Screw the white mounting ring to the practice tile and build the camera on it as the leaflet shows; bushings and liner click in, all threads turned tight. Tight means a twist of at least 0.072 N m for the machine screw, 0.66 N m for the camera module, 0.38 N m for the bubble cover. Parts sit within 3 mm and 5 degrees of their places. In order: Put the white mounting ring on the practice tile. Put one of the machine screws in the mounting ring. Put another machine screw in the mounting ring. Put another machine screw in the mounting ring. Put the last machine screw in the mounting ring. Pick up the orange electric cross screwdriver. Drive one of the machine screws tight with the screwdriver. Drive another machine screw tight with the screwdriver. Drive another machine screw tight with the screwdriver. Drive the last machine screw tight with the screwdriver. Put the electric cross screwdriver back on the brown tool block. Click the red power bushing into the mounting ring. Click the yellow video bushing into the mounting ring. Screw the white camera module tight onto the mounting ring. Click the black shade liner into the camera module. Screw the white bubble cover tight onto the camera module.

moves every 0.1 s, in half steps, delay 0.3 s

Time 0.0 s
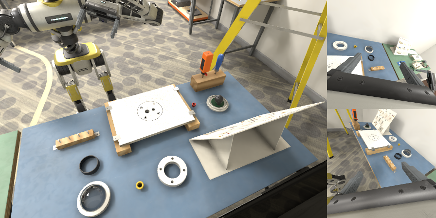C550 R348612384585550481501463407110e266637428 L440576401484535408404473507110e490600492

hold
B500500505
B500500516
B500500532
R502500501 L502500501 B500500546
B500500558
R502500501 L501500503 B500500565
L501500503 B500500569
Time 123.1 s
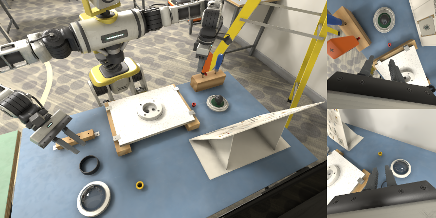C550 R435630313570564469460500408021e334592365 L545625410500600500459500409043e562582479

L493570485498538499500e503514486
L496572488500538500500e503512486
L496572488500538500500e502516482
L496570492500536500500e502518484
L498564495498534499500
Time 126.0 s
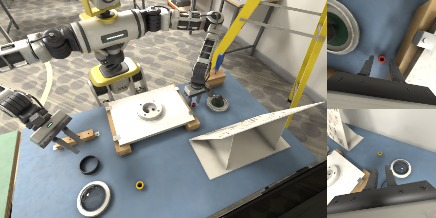C550 R435630313570564469460500408021e334592365 L543674400500600500409500458043e564596466

hold
L500500500
hold
hold
hold
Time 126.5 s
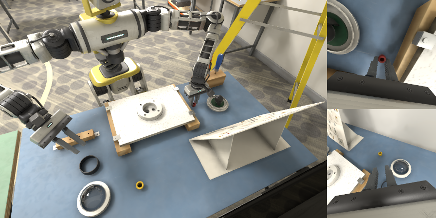C550 R435630313570564469460500408021e334592365 L543674400500600500409500458020e564596466

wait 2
L500492500
L500480500500498500500
L498460499500490500500
L494440498500482500500
L492420497500474500500
L487406495500468500500e500464506
L481402493500464500500e498462493
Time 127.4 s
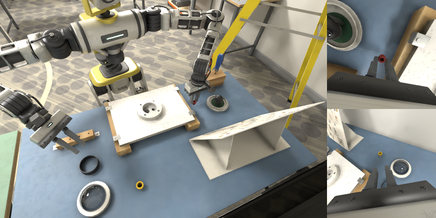C550 R435630313570564469460500408021e334592365 L542668400500600499412500453020e564595467

L476402491502462501500e497464484
L470406489502462501500e497462480
L462410486500464500500
L453414483500464500500
L443422481502462501500
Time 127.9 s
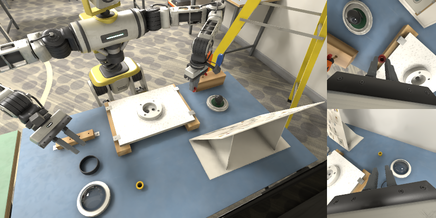C550 R435630313570564469460500408021e334592365 L537642398500600499431499427020e564586467

L434434476502462501500
L425446473500462500500e479452441
L417466472499462502500
L413486470499464502500
L415510469500464500500
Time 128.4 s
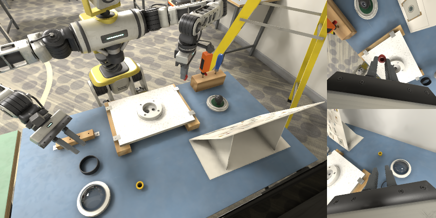C550 R435630313570564469460500408021e334592365 L522620393501600500461500408020e561575455

L417532470500462500500
L427552473499462502500e466496434
L438568477499462502500e470504442
L451580482497462501500
L461588486498464499500
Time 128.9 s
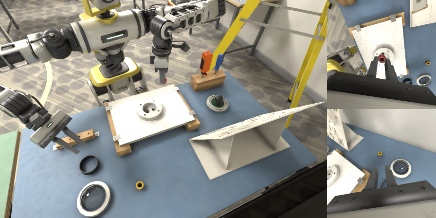C550 R435630313570564469460500408021e334592365 L499622385501600500495500400020e552567436

L472588490500466500500
L481580493499470502500
L489558496497478501500e494522483
L494534500498486499500
L497516501500492500500
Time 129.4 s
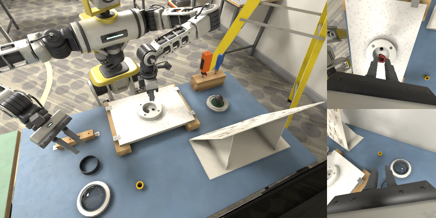C550 R435630313570564469460500408021e334592365 L488642381501600500526500403020e546573421

hold
hold
hold
hold
hold
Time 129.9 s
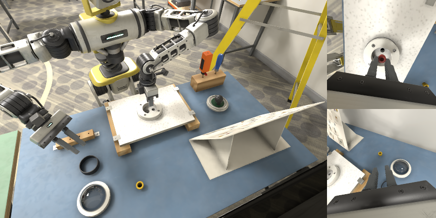C550 R435630313570564469460500408021e334592365 L486651381500600500538500407020e544577419

hold
L504506499
L508514501
L509524503
L508530503
L504532501
L502528501
L500520500
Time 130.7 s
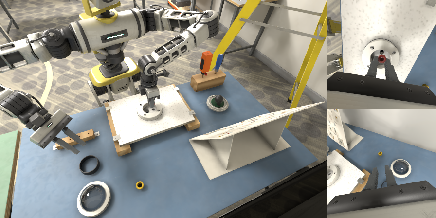C550 R435630313570564469460500408021e334592365 L488654381500600500538500407020e545578419

L500512500
L500506500
hold
hold
L500506500
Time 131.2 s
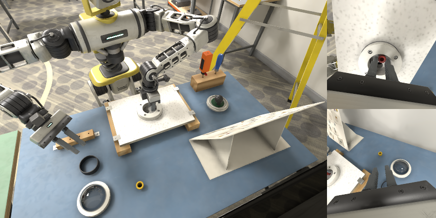C550 R435630313570564469460500408021e334592365 L488661381500600500538500407020e545582418

L498512499
L498518499501500503500
L500520500
L500520500
L500524500
